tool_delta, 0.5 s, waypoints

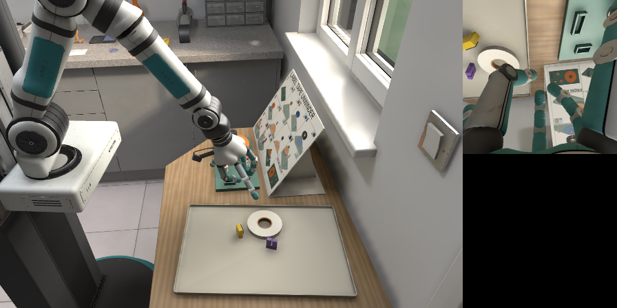R 21 691 808, 37 92 10, 74 -36 58, 25, tips 0 -21 146, 113 -36 130, 12 17 146, -12 17 146, -112 -36 129. Base. Camera 820, -1 60 80, 100 2 0

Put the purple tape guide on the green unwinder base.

R353458520529519442501t500500500i500500499m500500500r501499500l500500500 B500500500
